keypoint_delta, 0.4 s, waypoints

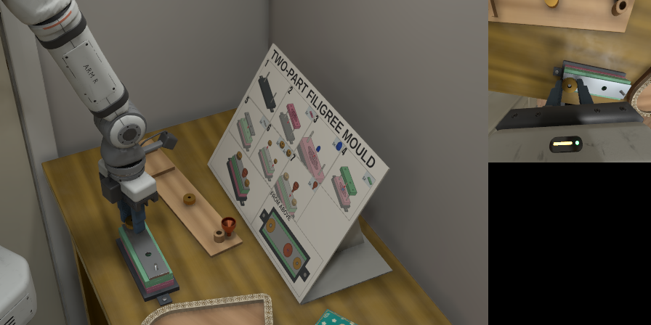R -205 1027 1055, 0 100 0, 67 0 -74, 28. Base. Camera 1093, 0 65 76, 100 0 0

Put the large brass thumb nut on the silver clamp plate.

R501500500493500513507500486 B500500500
